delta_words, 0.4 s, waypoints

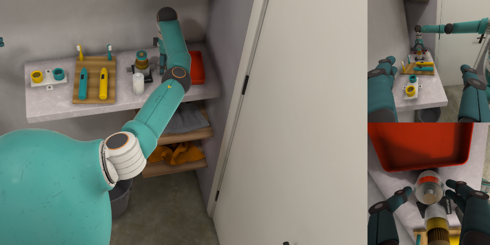R 6 1312 1258, -1 100 0, 4 0 -100, 68, tips 0 -43 145, 12 42 146, -12 42 146. L -552 1142 1086, 99 7 12, 11 6 -99, 126, tips 0 75 145, 12 -74 147, -12 -74 147. Base. Camera 1357, 5 80 60, 100 -6 0

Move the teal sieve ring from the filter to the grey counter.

R left 4 up 44 near 1 ccw 10 close 1t500502500i500498500m500498500 L right 0
